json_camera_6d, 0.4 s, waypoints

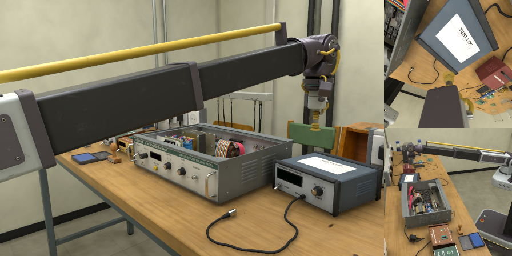R 306 5 726, 3 98 19, 100 -3 0, 40. Camera 337, -3 -98 -19
{"arm": {"position": [0.306, 0.005, 0.726], "rotation": [-0.004, -0.188, 0.982, 1.000, -0.026, -0.001], "gripper": 0.040}}

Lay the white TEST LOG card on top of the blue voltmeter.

{"done": true}
